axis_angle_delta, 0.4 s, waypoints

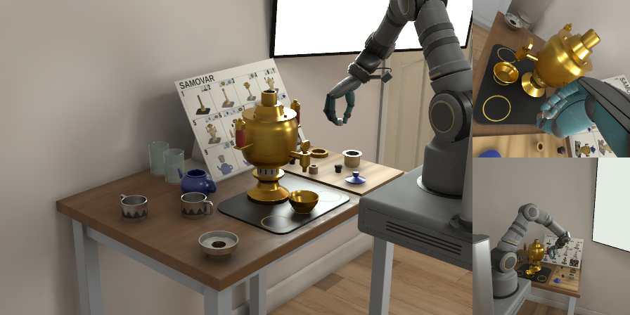R 455 -146 198, -1 0 -100, 58 81 -1, 10, tips 13 27 104, 20 49 105, 5 50 105. Base. Camera -526 1292 730, 64 -68 -35, -73 -68 -1

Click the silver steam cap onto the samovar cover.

position: 3.5 13.6 9.2; rotation: 0.01 0.00 1.00 24.9; gripper: 0.0; thumb: 0.1 1.3 -0.4; index: -0.1 -0.7 -0.3; middle: 0.0 -0.7 -0.3
base: 0.0 0.0 0.0
